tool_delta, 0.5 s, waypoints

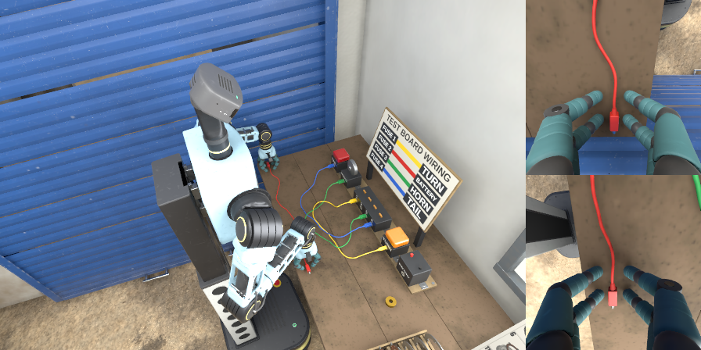R 12 1107 608, 0 100 -1, 97 0 24, 26, tips 18 -21 131, 19 21 131, -19 21 131, -19 -21 131. L -122 1107 1155, 0 100 0, -97 0 -24, 27, tips 19 21 131, 19 -22 131, -19 -21 131, -19 21 131. Base. Camera 1922, -10 71 70, 99 14 0

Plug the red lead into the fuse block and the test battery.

R499500501500500500491t500505500i500496500m500495500r500505500 L500500501500500500491t500495500i500504500m500505500r500495500 B500500500
